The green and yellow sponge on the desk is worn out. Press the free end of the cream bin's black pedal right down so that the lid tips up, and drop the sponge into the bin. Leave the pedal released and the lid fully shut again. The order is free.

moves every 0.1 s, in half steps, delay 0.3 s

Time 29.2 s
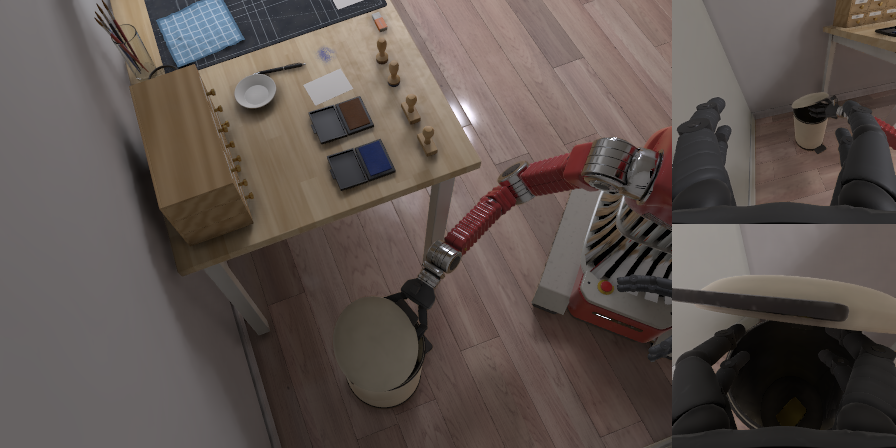C564 R503884353441528424421501562088t518449647i518554646m482551646r482448646e597873455 L622789331406528483486513598126t518574647i518426647m482426647r482574647e696847311

hold
Ri500497500
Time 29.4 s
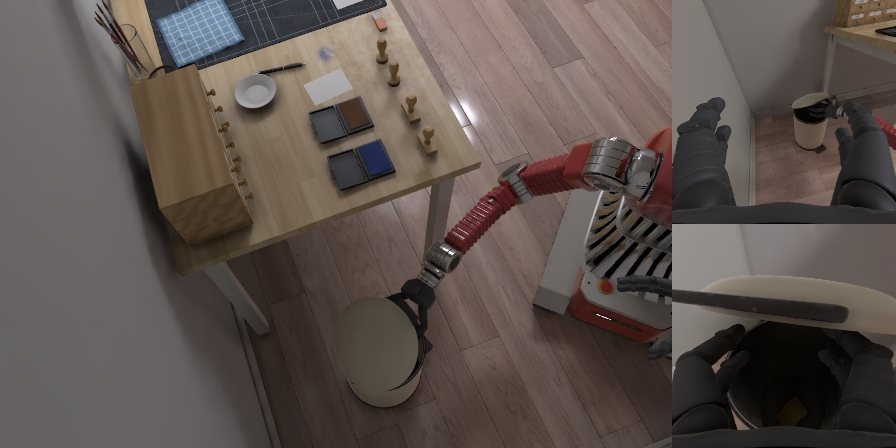C564 R503884353441528424421501562086t518449647i518551647m482551646r482448646e597873455 L622789331406528483486513598126t518574647i518426647m482426647r482574647e696847311

Ri500498500
R502496498
hold
Ri500499500
hold
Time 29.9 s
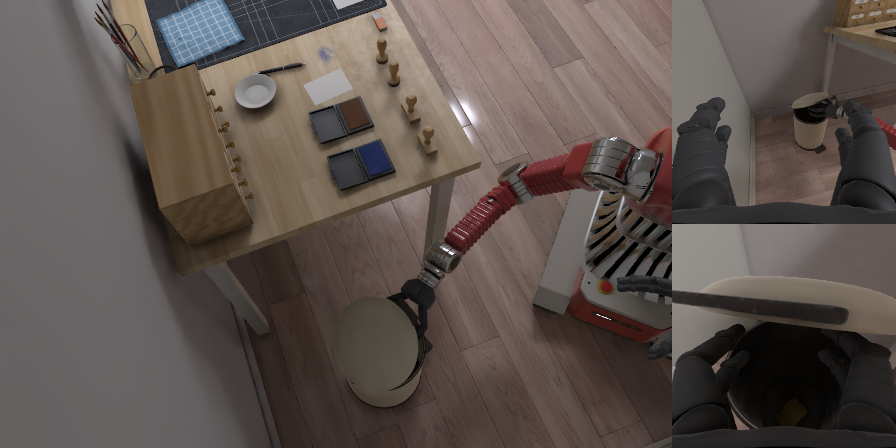C564 R503884353441528424421501562084t518449647i518550647m482551646r482448646e597873455 L622789331406528483486513598126t518574647i518426647m482426647r482574647e696847311

hold
R509500509
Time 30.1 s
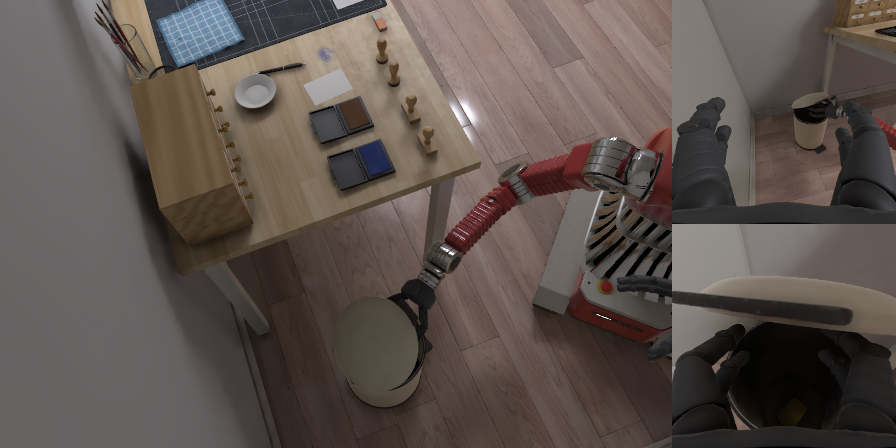C564 R504884353441528424421501562084t518449647i518550647m482551646r482448646e597873455 L622789331406528483486513598126t518574647i518426647m482426647r482574647e696847311

R525508520i500500499
R538514529i500501500
R546518533
R547514536
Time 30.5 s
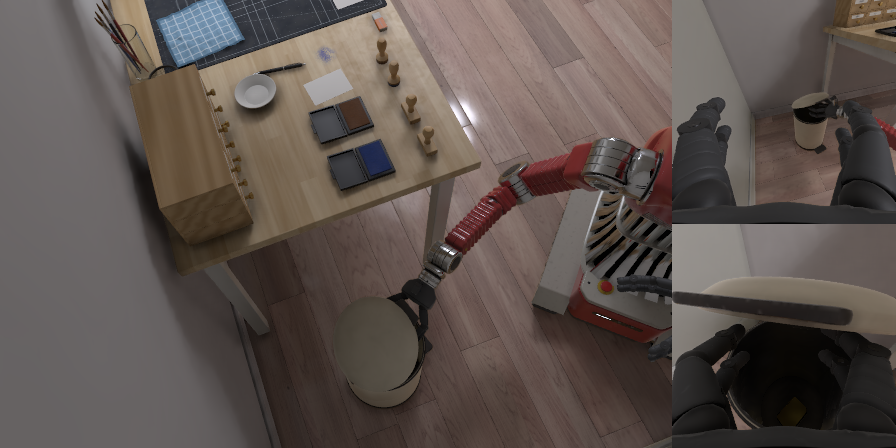C564 R504885353441528424421501562084t518449647i518549647m482551646r482448646e598873455 L622790331406528483486513598126t518574647i518426647m482426647r482574647e696847311

R547512536502500500500
R547508538
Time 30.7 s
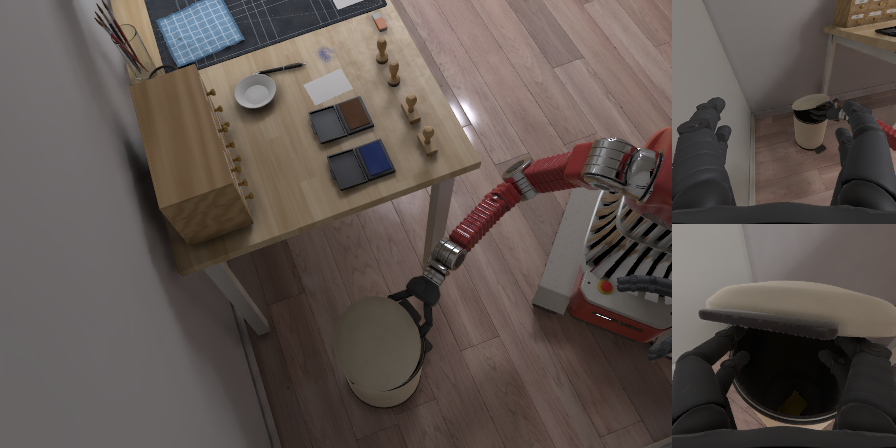C564 R508887356441528424421501562084t518449647i518549646m482551646r482448646e602873458 L622789331406528483486513598126t518574647i518426647m482426647r482574647e696847311

R549506538502500498500i500501500
R549502538504500496500
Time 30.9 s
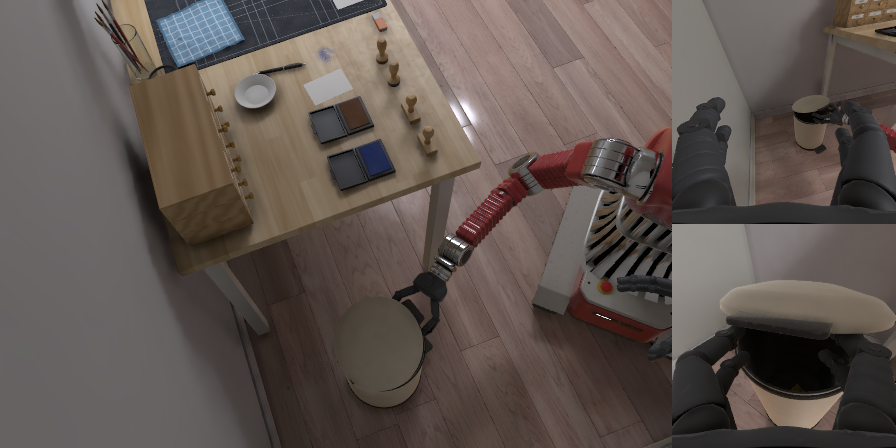C564 R513889360441528424421501562085t518449647i518550647m482551646r482448646e607872462 L622789331406528483486513598126t518574647i518426647m482426647r482574647e696847311

R547498536504500496500
R549496536504500496500
